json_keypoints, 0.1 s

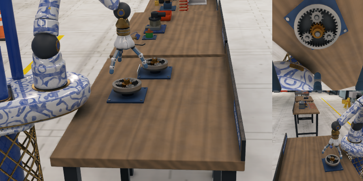R 404 40 145, 0 0 -100, -1 -100 0, 142, tips 0 -92 141, 79 45 142, -79 45 141. Base. Camera -162 -1794 821, 29 88 -38, 94 -34 -6
{"arm": {"points": [403.9, 39.2, 265.3, 404.9, 120.6, 145.5, 402.9, -41.5, 145.0], "thumb": [0.0, -91.7, 141.1], "index": [78.7, 44.9, 141.6], "middle": [-78.8, 45.4, 141.0]}, "base": [0.0, 0.0, 0.000]}

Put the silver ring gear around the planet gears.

{"arm": {"points": [405.6, 40.6, 291.1, 405.8, 120.7, 170.5, 403.8, -41.4, 171.7], "thumb": [0.0, -90.9, 140.9], "index": [79.3, 45.7, 140.9], "middle": [-78.9, 45.5, 140.9]}, "base": [0.2, 0.0, 0.000]}
